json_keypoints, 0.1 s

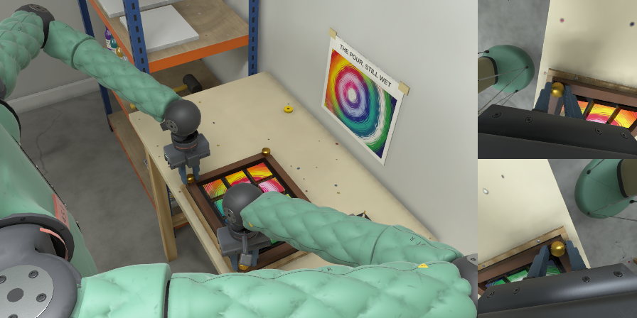R 491 -30 49, 0 0 -100, -96 27 0, 35. L 509 278 55, 0 0 -100, 100 -5 0, 24. Base. Camera 144 -589 1029, 37 61 -70, 85 -52 -1
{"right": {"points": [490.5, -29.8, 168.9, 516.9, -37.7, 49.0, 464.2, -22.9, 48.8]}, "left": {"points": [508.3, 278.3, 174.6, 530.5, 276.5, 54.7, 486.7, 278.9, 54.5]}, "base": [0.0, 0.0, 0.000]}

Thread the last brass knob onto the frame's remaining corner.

{"right": {"points": [490.9, -29.6, 168.9, 517.2, -37.6, 49.0, 464.6, -22.7, 48.9]}, "left": {"points": [509.1, 276.7, 175.0, 519.5, 275.9, 55.0, 499.5, 277.0, 55.0]}}
